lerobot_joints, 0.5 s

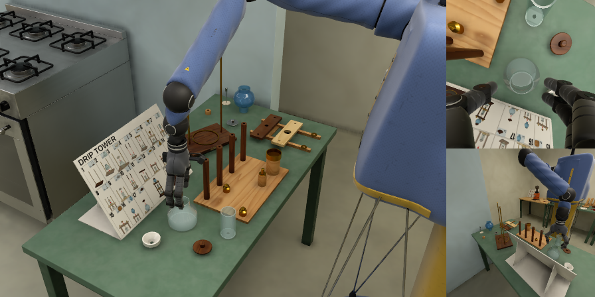R joints 100 -4 -125 91 -54 9 79, 688 188 128, 0 0 -100, -28 96 0, 84, tips 0 -54 177, 15 52 178, -15 52 178. Torso joints 747. Base. Camera 11 1191 1136, 38 -73 -57, -89 -46 0
{"j1.pos": 100.0, "j2.pos": -4.2, "j3.pos": -124.9, "j4.pos": 91.2, "j5.pos": -54.3, "j6.pos": 9.2, "j7.pos": 79.2, "grip.pos": 55, "thumb_x.pos": 0.0, "thumb_y.pos": -54.1, "thumb_z.pos": 176.7, "index_x.pos": 15.2, "index_y.pos": 52.0, "index_z.pos": 178.0, "middle_x.pos": -15.2, "middle_y.pos": 52.0, "middle_z.pos": 178.0, "t1.pos": 746.7, "forward.pos": 0.0, "left.pos": 0.0, "turn_left.pos": 0.0}

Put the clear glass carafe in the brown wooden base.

{"j1.pos": 99.6, "j2.pos": -4.6, "j3.pos": -125.9, "j4.pos": 91.0, "j5.pos": -53.4, "j6.pos": 8.9, "j7.pos": 79.1, "grip.pos": 49, "thumb_x.pos": 0.0, "thumb_y.pos": -49.2, "thumb_z.pos": 176.7, "index_x.pos": 15.2, "index_y.pos": 47.0, "index_z.pos": 178.0, "middle_x.pos": -15.2, "middle_y.pos": 47.0, "middle_z.pos": 178.0, "t1.pos": 746.4, "forward.pos": 0.0, "left.pos": 0.0, "turn_left.pos": 0.0}
